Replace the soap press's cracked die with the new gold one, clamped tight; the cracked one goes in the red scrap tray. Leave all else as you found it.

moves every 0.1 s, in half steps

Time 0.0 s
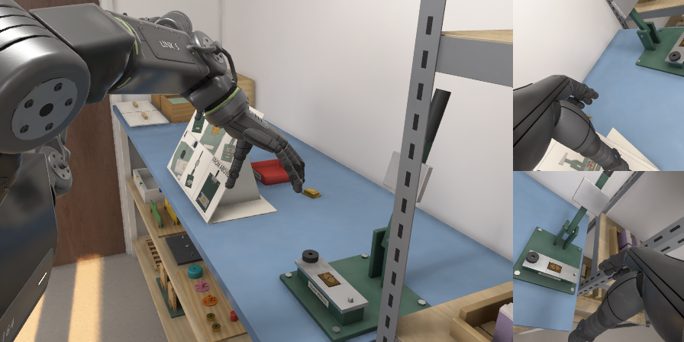C522 R502571410500600500600500506081t513490603i518589604m503590605r489590602l476588586e452519337 L480567492500600500400500494081t513510603i518411604m503410605r489410602l476412586e386544503

R497498496 L497498496
hold
Li501500500r500509501l500502501
Lm501500500r500536496l502520506
Li502500500m502500500r502554473l505545497
L498498499r502544457l506552473
R498500499 Lr502520462l504533460
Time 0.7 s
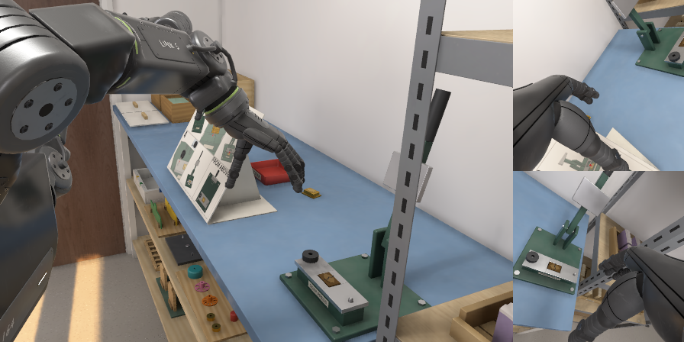C522 R502571410500600500600500506081t513490603i518589604m503590605r489590602l476588586e452519337 L480567492500600500400500494081t513510603i520411604m505410605r491464578l481457583e386544503

hold
Ll500500488
Lr500500498l500499497
Lr500500498l500499498 B501496494
B504485479
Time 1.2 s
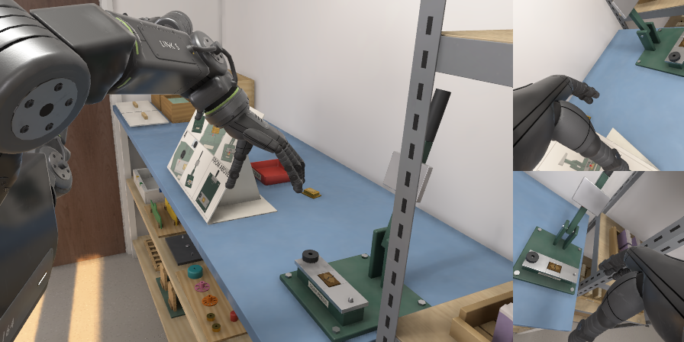C522 R502571409500600500600500505081t513490603i518589604m503590605r489590602l476588586e452520336 L481567491500600500400500495081t513511603i520411604m505410605r491467558l482467551e387544503

R499498493 Lr500500498 B508473461
B510464449
B510461446
L498498495 B509466453
B506478468
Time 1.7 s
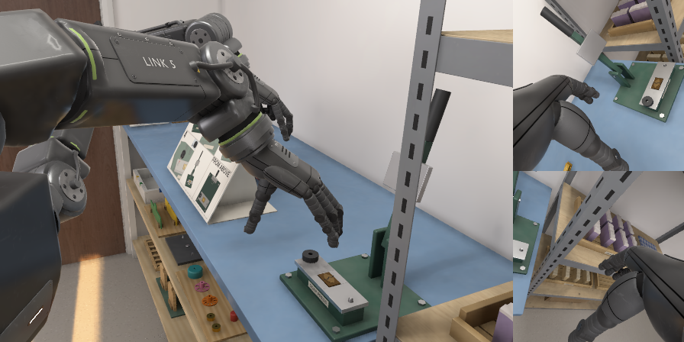C522 R511572370499600501599501489081t513490603i518589604m503590605r489590602l476588586e448520309 L503566455500600501401499511081t513511603i520411604m505410605r491467556l482467550e412544484

hold
hold
hold
hold
hold
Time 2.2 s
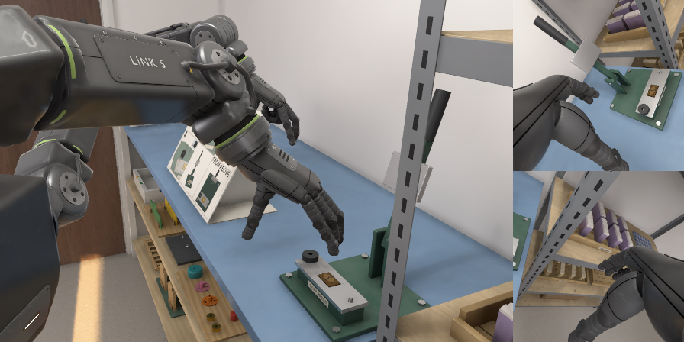C522 R510571369500600499599500486081t513490603i518589604m503590605r489590602l476588586e447520306 L504567453500600500401500514081t513511603i520411604m505410605r491467556l482467550e414544482

hold
hold
hold
hold
hold
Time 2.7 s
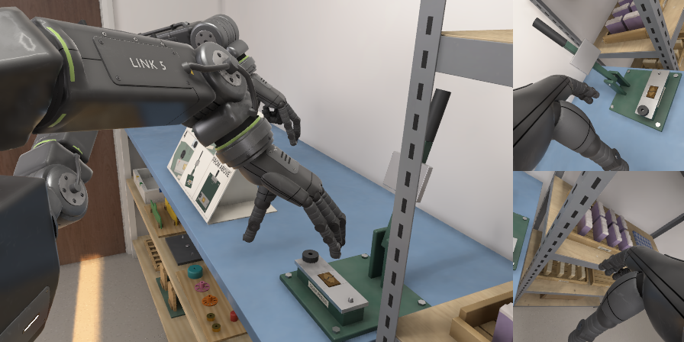C522 R510571368500600500599500486081t513490603i518589604m503590605r489590602l476588586e447520306 L504567452500600500401500514081t513511603i520411604m505410605r491467556l482467550e414544482

hold
hold
hold
L506514496500502500500t500499500i500503501m500501500
L516530490500506500500t500494501i500509501m500507500
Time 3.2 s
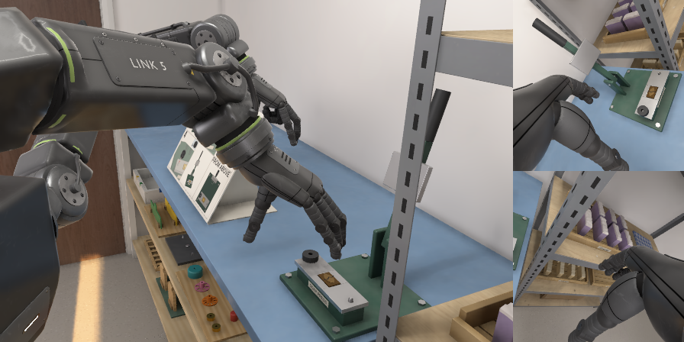C522 R510571368500600500599500486081t513490603i518589604m503590605r489590602l476588586e447520306 L505567452500600500401500514081t513510603i520412604m505411605r491467556l482467550e415544482

L529554482500510500500t500489501i500514501m500512500
L538572479500514500500t500486501i500512500m500512500
L548588474500516500500t500494500i500503500m500505500
L553600471501518498500t500495500i500502500m500505500
L556606470501520498500t500490500i500506500m500506500r500499499l500500499
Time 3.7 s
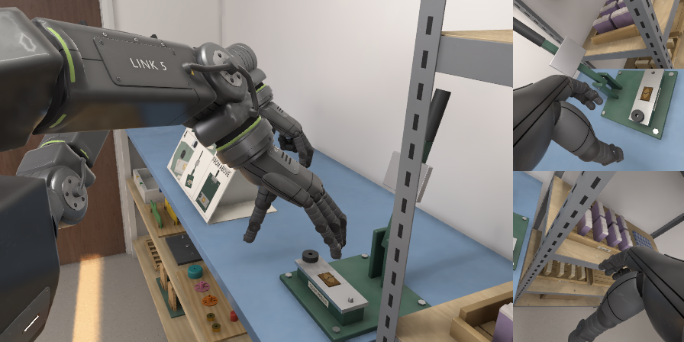C522 R510571368500600500599500486081t513490603i518589604m503590605r489590602l476588586e447520306 L513581448499600500403499522061t513497604i520425606m505423605r491467556l482467550e423548484

L557610468501520498500t500498500i500501500m500502500e565524502
L556612470499520497500t500493500i500502500m500503500e566520498
L553612471499520497500t500503500i500498500m500499500l501501500
L543604476
L531594483
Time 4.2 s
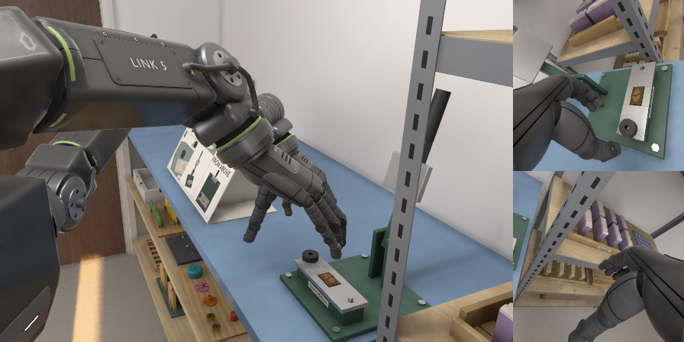C522 R510571368500600500599500486081t513490603i518589604m503590605r489590602l476588586e447519306 L524603443500600500406499535053t513493605i520427606m505427605r492466555l482467550e435552483

L518576489501504498500
L509556492
L501534496
hold
hold
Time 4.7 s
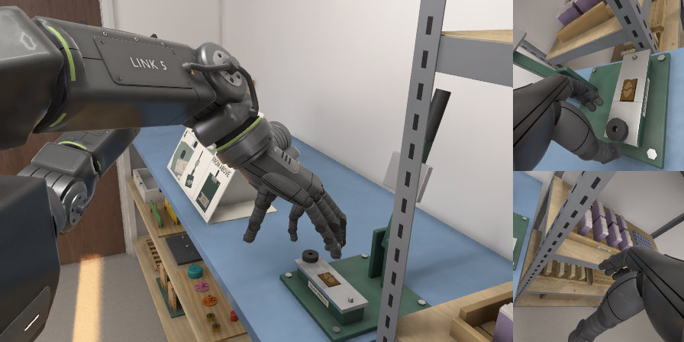C522 R510571368500600500599500486081t513490603i518589604m503590605r489590602l476588586e446519306 L526614441500600500407500537055t513494605i520427606m505426605r492466555l482468550e439554483

hold
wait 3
L497496497
L495496496
hold
hold
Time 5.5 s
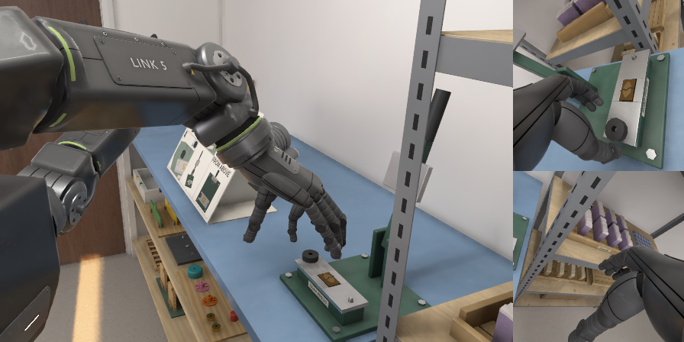C522 R510571368500600500599500486081t513490603i518589604m503590605r489590602l476588586e447519306 L526614441500600500407500537055t513494605i520427606m505426605r492466555l482468550e439554483

hold
hold
L498512499497500501500t500495500i500504500m500505500
L500528500
L500536500i500504500m500505500
L498534499t500496500i500504500m500505500
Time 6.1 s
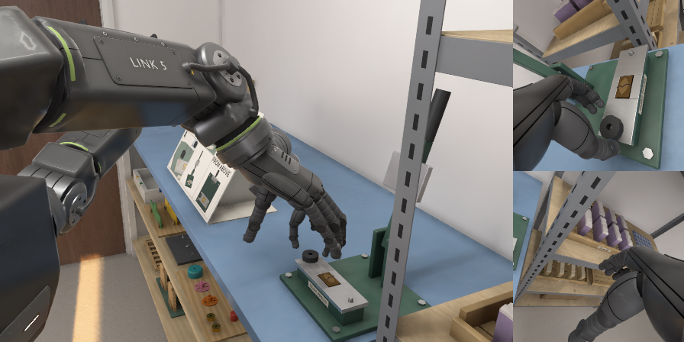C522 R510571368500600500599500486081t513490603i518589604m503590605r489590602l476588586e447519306 L526618441499600499407500537046t513490605i520431606m505431605r492466555l482468550e440555483

L498526499t500496500i500504500m500505500
L496518499t500496500i500505500m500505500
L496512499t500496500i500505500m500505500
Lt500496500i500506500m500505500
Lt500496500i500506500m500505500
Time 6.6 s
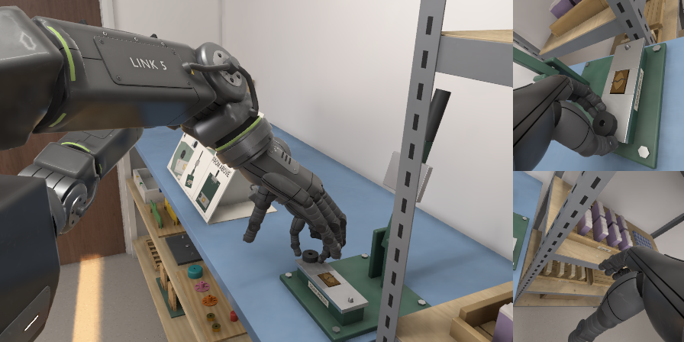C522 R510571368500600500599500486081t513490603i518589604m503590605r489590602l476588586e447519306 L526621441500600499407500537032t513484605i520439606m505439605r492466555l482468550e441556483

L499500497t500496500i500506500m500505500
Lt500495500i500506500m500505500
Lt500495500i500501500m500500499
Lt500494499i500504499m500503499
Lt501484495i499508497m500507497r500500498l500499499
Lt502475492i498514496m500513496l500500498
Lt502474491i498514496m500513495r500500498
Lt502474491i498514496m499513495r500500498l501500498
Lr500500498l501500498
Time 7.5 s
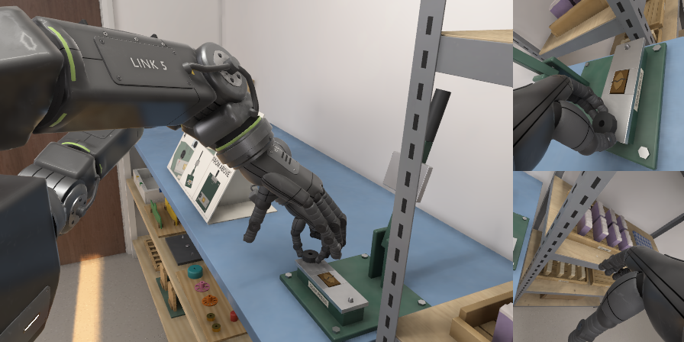C522 R510571368500600500599500486081t513490603i518589604m503590605r489590602l476588586e447519306 L526622441500600499407500537024t513480604i520444605m505443605r492466552l483467547e441556483

L496498499500496500500r500500498
L498498499500478500500r500500498l500500498
L498498499502454501500
L496498499502426501500r500500498l500500498
L496498499502406501500
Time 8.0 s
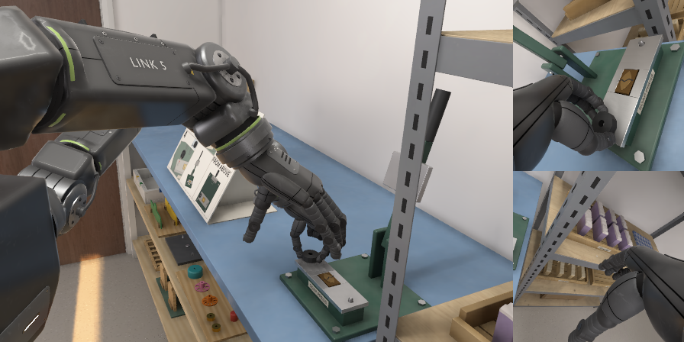C522 R510571367500600500599500486081t513490603i518589604m503590605r489590602l476588586e447519306 L526622441499600500401499512023t512480604i520444605m504443605r492466550l482467545e443550480

L496498499501394498500i498514495r500499498l500499499
L496498499501390498500
L496496499501394498500
L496496499503406499500
L496498499503434499500t503474491m501513495r500499499l500499499
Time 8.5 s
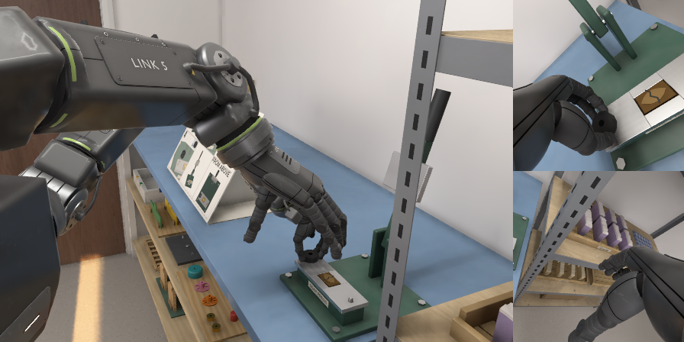C522 R510571367500600500599500486081t513490603i518589604m503590605r489590602l476588586e446519306 L526622441499600499416499446023t513479604i521444605m504443605r492465548l482466544e452541470

hold
hold
hold
hold
hold
Lt503480494i498511497m499510497
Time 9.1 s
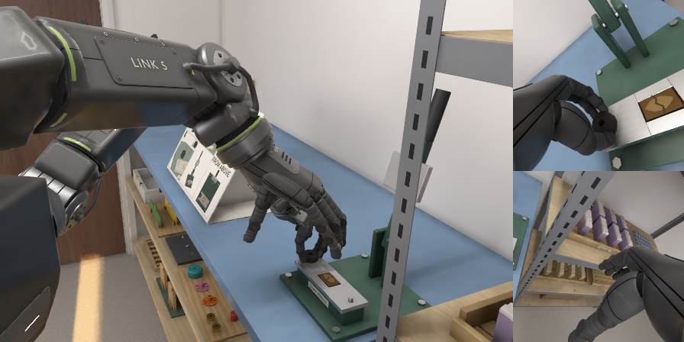C522 R510571368500600500599500486081t513490603i518589604m503590605r489590602l476588586e446519306 L526622441500600500422500437024t513480604i521444605m506443605r492464548l482465543e455540467

Lt501493499i499504499m500503499
Lt500501500i500499500m500499500
L495498496t500501500i500499500
L489496490t500502500i500499500m500499500
L480494485t500502500i500498500m500498500
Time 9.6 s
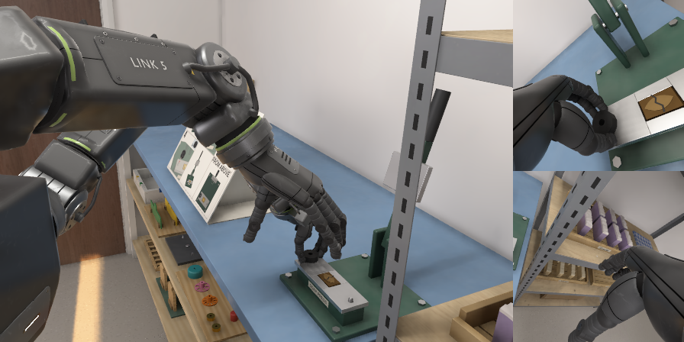C522 R510571368500600500599500486081t513490603i518589604m503590605r489590602l476588586e446519306 L526622441500600500422500438028t513481605i521441606m506440606r492464548l482465543e454540467

L464494495t500506500i499495500m500496500r500500501l500500501
L450496505t500508500i499492499m500493499r500501504l501502502
L443496509t500506500i498495499m500495499r500501503l500502504
L443496501i497501499m499496499r500501506l500501503e467498519
L454496485i496507500m499500500l500500502e484492503
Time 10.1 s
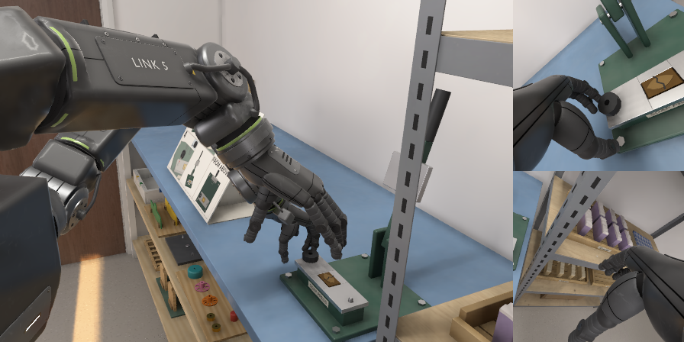C522 R510571368500600500599500486081t513490603i518589604m503590605r489590602l476588586e446519306 L518621442500600500422500437050t513489605i521423605m506430605r492466552l482467546e449540470

L470498469i498510500m500502500l500500501e502488488
L491498455i499511500l500500501
L510498444i500510500r500500501l500500501
L529498444i502507500l500500501
L541500450i502501500l500500501e551502466
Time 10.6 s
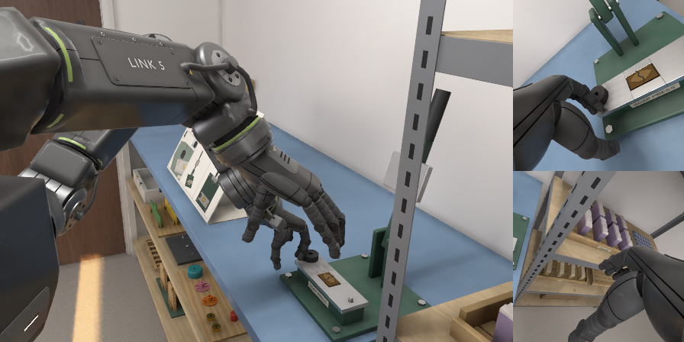C522 R510571367500600500599500486081t513490603i518589604m503590605r489590602l476588586e447520306 L516621434500600500422500437042t513490605i518436605m504434605r492466555l482467548e452537465

L546500467i502498501l501500502e543518482
L547502486i502497501e533524494
L537502508i501497501m501493502
L522500528i500498500m500492502
L503498543
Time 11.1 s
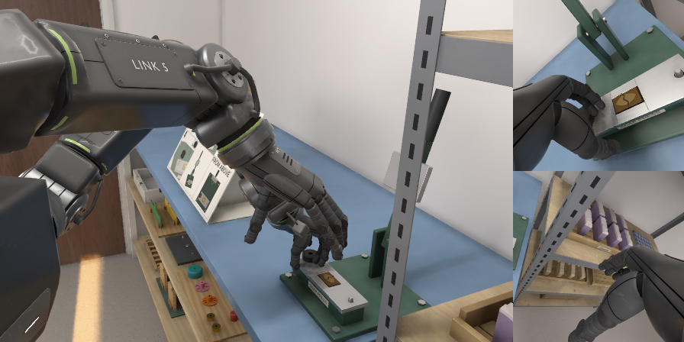C522 R511571367500600500599500486081t513490603i518589604m503590605r489590602l476588586e447520306 L525621432499600500422499438043t513489605i520433606m506434605r492466555l483467550e458540463

L485498552m500494501
L467500557
L453500550m496502499e452506537
L445500533m497506499e457500528
L446498512i498508500m497506499e467496517
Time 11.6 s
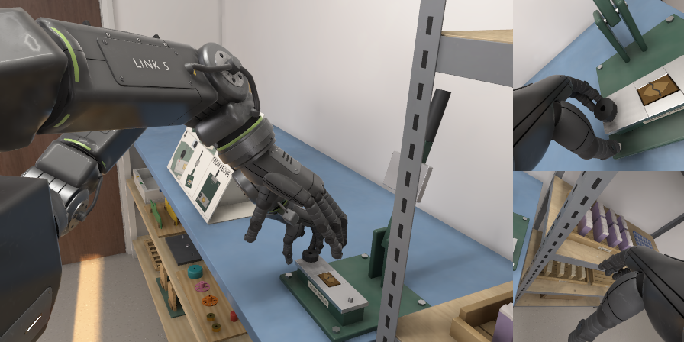C522 R511571368500600500599500486081t513490603i518589604m503590605r489590602l476588586e446519306 L520621441500600499422500438051t513489605i521423605m506428606r492466555l483467550e450542471

L456498488i498512500m499504500
L472498468i499513500m500503500
L492498453i500512500
L511498447
L528498446e550494462
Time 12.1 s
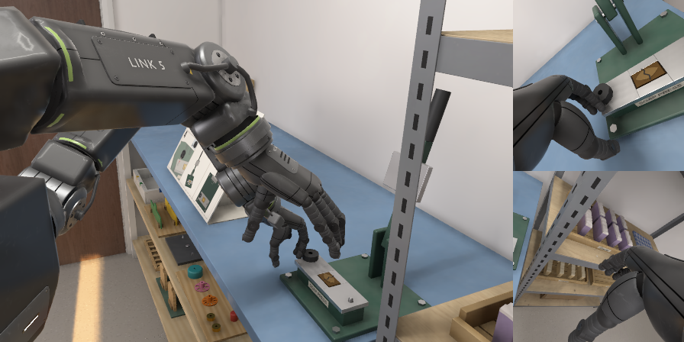C522 R510571368500600500599500486081t513490603i518589604m503590605r489590602l476588586e447520306 L515621437500600500422500437042t513490605i519437605m505432605r492466555l483467550e451540469

L538498453i501499500e550498463
L546498469i501495500
L547502486m502494501
L539504508i500496500m502492501
L525502527i500498500m502491502
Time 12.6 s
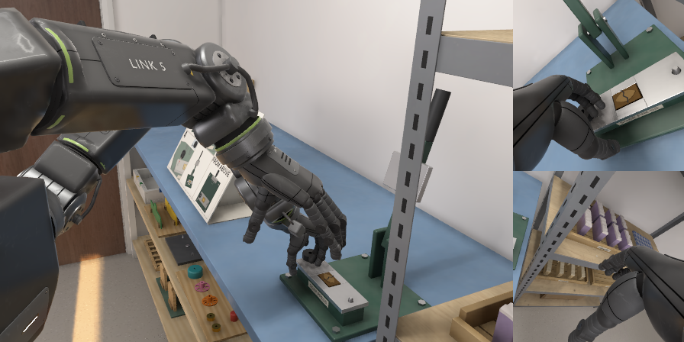C522 R511571367500600500599500486081t513490603i518589604m503590605r489590602l476588586e447520306 L524620430499600500422500437042t513489605i520434605m506436604r492466555l483467550e458540463

L503500543m501492501
L484496551m500495501
L466498552e456508538
L453498548m497503500e450506537
L446498531m497507500e457502528
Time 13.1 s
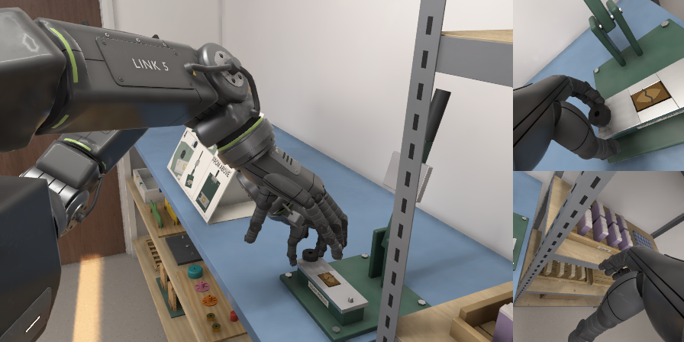C522 R511571367500600500599500486081t513490603i518589604m503590605r489590602l476588586e446519306 L523621438500600499421500438051t513489605i522428605m508423606r492466555l483467550e452542470

L446498512i497508500m497507499
L455498490i497512500m499504499
L470498469i498514500
L492498453i500513500
L511498447i501510500m500501500
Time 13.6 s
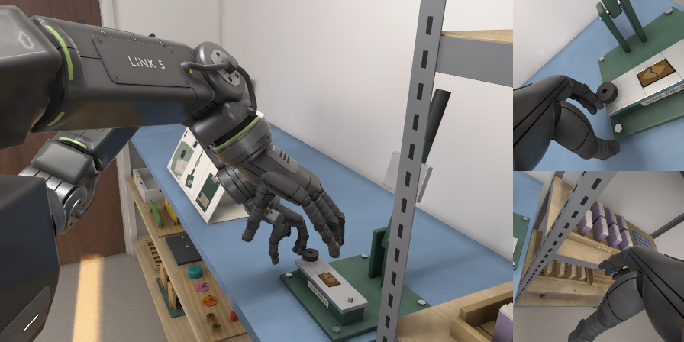C522 R510571368500600500599500486081t513490603i518589604m503590605r489590602l476588586e446519306 L515620439500600500422500437043t513490605i518436605m505432605r492466555l483467550e449541471

L528498446i501504500e548492463
L538498453i501499500e550498463
L546500469i501494500
L547502484m502494502
L538504506i500495500m502492502
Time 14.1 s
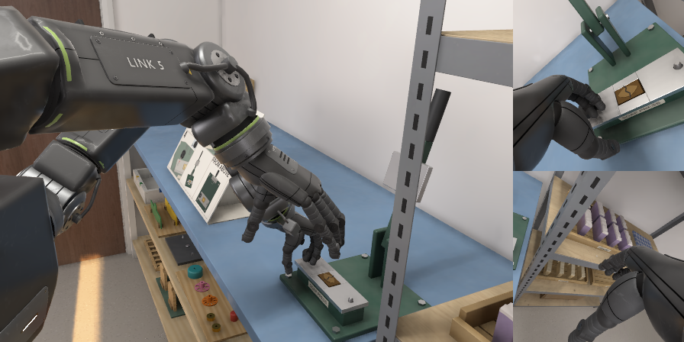C522 R510571367500600500599500486081t513490603i518589604m503590605r489590602l476588586e447519306 L522620430500600500422500437040t513489605i520435605m505438604r492466555l483467550e457539464

L525504527m502490502
L502500545
L484496551m500496501
L466496552e454508538
L453498548m497503500e451506535
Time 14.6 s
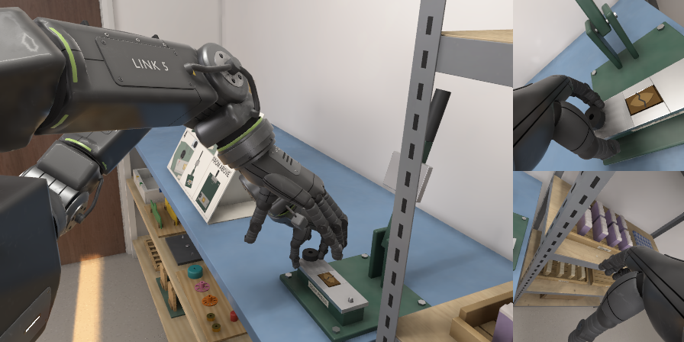C522 R511571367500600500599500486081t513490603i518589604m503590605r489590602l476588586e446519306 L524620437500600499421499438050t513489605i521430605m508423606r492466555l483467550e454542469

L446498531m497507499
L446498512i498508501m498507499
L456498488i498512501
L470498469i499514500
L492498453i500513500
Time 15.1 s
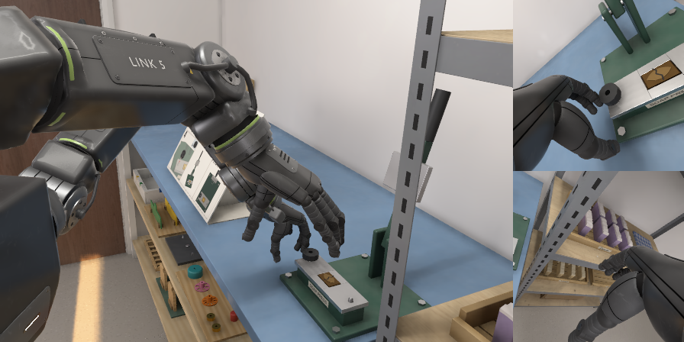C522 R510571368500600500599500486081t513490603i518589604m503590605r489590602l476588586e446519306 L515620441500600499422500437046t513490605i519431606m505432605r492466555l483467550e448542472

L511498447i501509499
L528498446e550492462
L538498453i501497500e550498463
L546500467i500494501
L547504484i500494500m502494501
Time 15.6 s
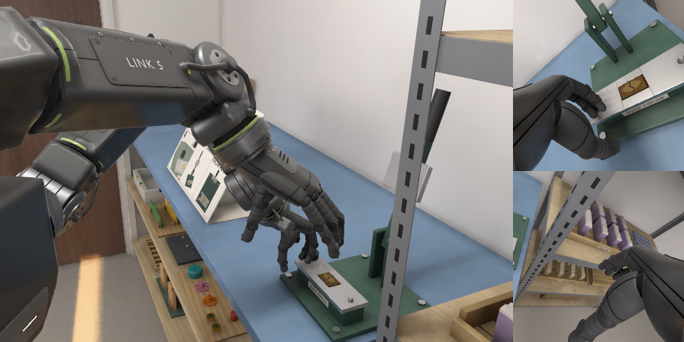C522 R510571367500600500599500486081t513490603i518589604m503590605r489590602l476588586e447520306 L520620431500600500422500437039t513489605i520436605m504439604r492466555l483467550e456540465

L538504506i500496500m502492502
L525504527m502490502
L502500545
L487496553m500496500
L494498551m499497500
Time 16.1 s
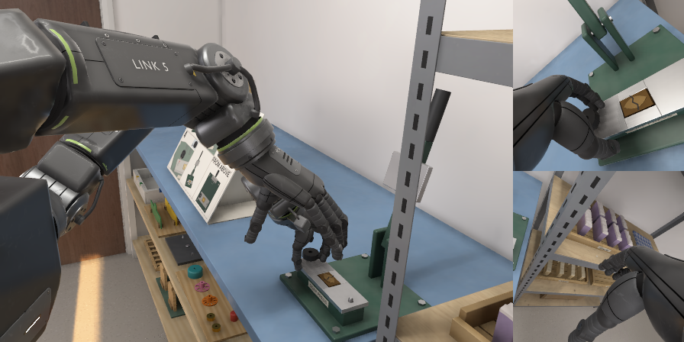C522 R511571367500600500599500486081t513490603i518589604m503590605r489590602l476588586e446520306 L525620435499600500422499438047t513489605i520433605m509426606r492466555l483467550e456542467

L507500544m497503500
L514502530m498506500
Lm498505499
hold
Lm500502500
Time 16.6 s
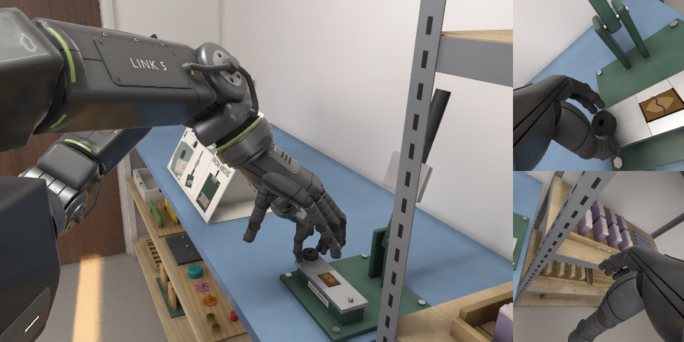C522 R510571368500600500599500486081t513490603i518589604m503590605r489590602l476588586e446520306 L526621441499600499422499438045t513490605i520432605m505431605r492466555l483467550e454544470

Lm500501500
hold
L494496498
L489496490500504500500
L477494486500508500500
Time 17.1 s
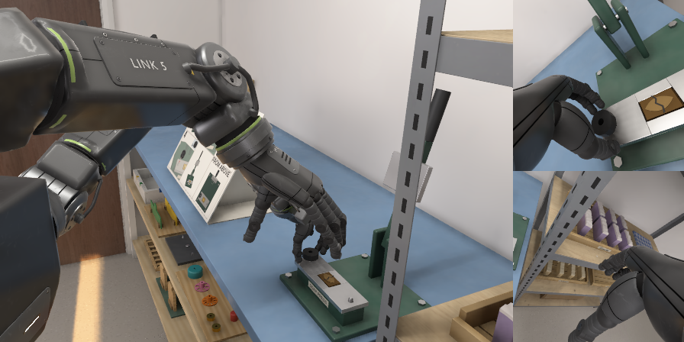C522 R510571368500600500599500486081t513490603i518589604m503590605r489590602l476588586e446520306 L526621441499600500421499438045t513490605i520432605m505432605r492466555l483467550e454544470

L463494497500512500500
L450494511500514500500
L446496516500514500500
L446498510500514500500i499505500
L454498492500514500500i498509500
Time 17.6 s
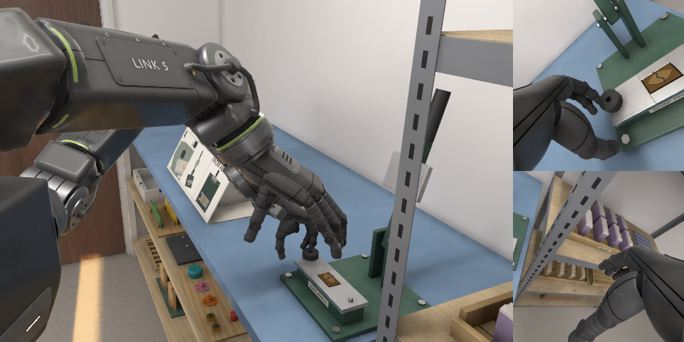C522 R510571368500600500599500486081t513490603i518589604m503590605r489590602l476588586e446520306 L518620443500600500416500445048t513490605i520425605m505432605r492466555l483467550e445547476

L466498474500514500500i499511500
L484498457500514500500i500511500
L500498448499514502500i501509500
L517498449499514502500
L526500452500516500500i501498500
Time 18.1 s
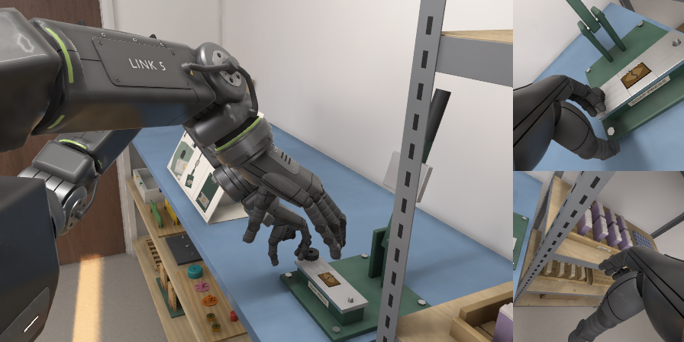C522 R510571367500600500599500486081t513490603i518589604m503590605r489590602l476588586e447520306 L516620435500600500412500453040t513490605i519438605m504437604r492466555l483467550e446546475

L534500465500516500500i500495500
L538502479500516500500i500495500m502494502
L535504501498514499500m501492502
L527502521498514499500m501492502
L512498542498514499500m500495500
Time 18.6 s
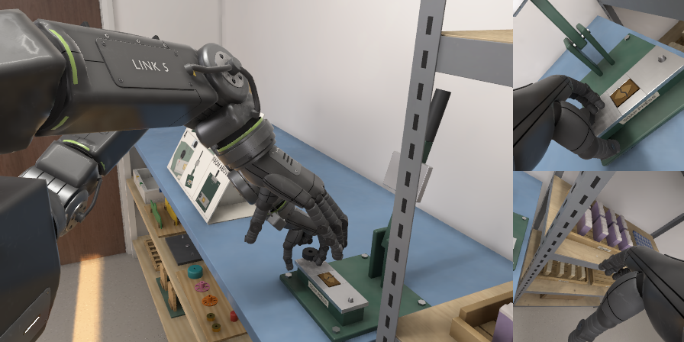C522 R511571367500600500599500486081t513490603i518589604m503590605r489590602l476588586e447520306 L523620433500600500407499463045t513489605i520433605m507430606r492466555l483467550e451545473

L502498551500514500500
L509500549500514500500
L520502536500514500500m498505500
L523502520m499507500
hold
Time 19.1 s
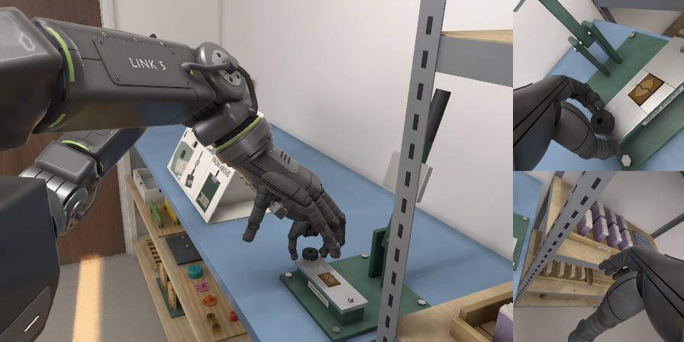C522 R510571368500600500599500486081t513490603i518589604m503590605r489590602l476588586e446520306 L526621441499600499404499471045t513490605i520432605m505430606r492466555l483467550e447549477

hold
L500498500
hold
hold
Lt500495500i500505500m500506500
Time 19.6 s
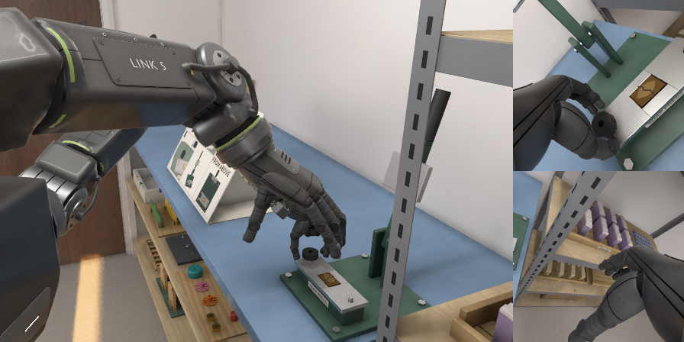C522 R510571368500600500599500486081t513490603i518589604m503590605r489590602l476588586e446520306 L526621441499600499404499471045t513489605i520433605m505432606r492466555l483467550e447549477

hold
Li500505500m500506500
Lt500496500i500505500m500506500
Lt500496500i500505500m500506500
Lt500496500i500505500m500506500
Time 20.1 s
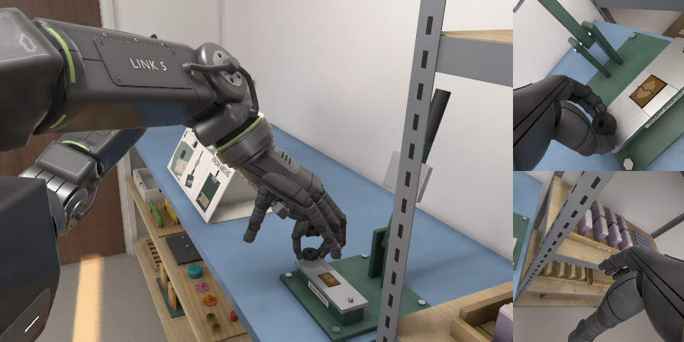C522 R510571368500600500599500486081t513490603i518589604m503590605r489590602l476588586e446520306 L527621441499600499404499471029t513483605i520441605m505442606r492466555l483467550e447549477

Lt500496500i500505500
Lt499500500i500505500m500501499
Lt500495499i500502499m500504498
Lt501485496i499506498m500509496r500500498l500500499
Lt502475492i499510497m499514495l500500498
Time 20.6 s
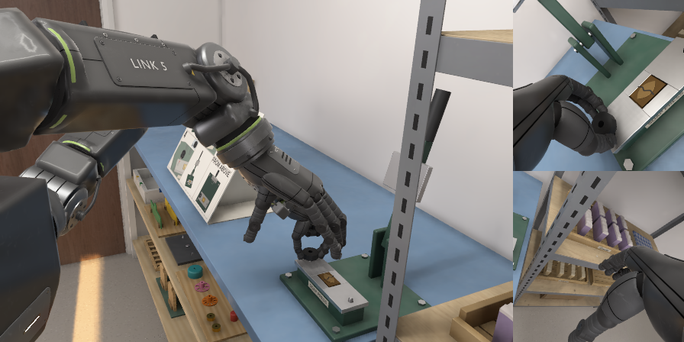C522 R510571368500600500599500486081t513490603i518589604m503590605r489590602l476588586e446520306 L527621441499600499404499471026t513482605i520444605m506443605r492466555l483467550e447549477

Lt503473490i498512496m499515494r500500497
Lt502474491i498513496l500500498
Lm500515494r500500498l501500498
L498498499500494500500r500500498
L498498499500458500500r500500498l500500498
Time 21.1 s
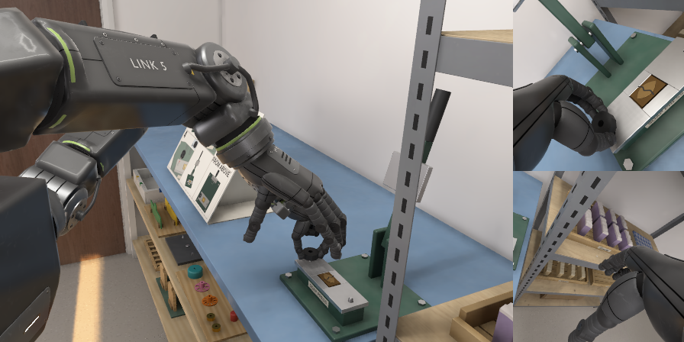C522 R510571368500600500599500486081t513490603i518589604m503590605r489590602l476588586e446520306 L527621441499600499405499470024t513480604i520444605m505443605r492466551l483467546e447549477

L496496499500422500500
L497490497503426499500t502474491r499500498l500500498
L496482499503450499500
L490470505r500500498l500499498
L477464518500496500500
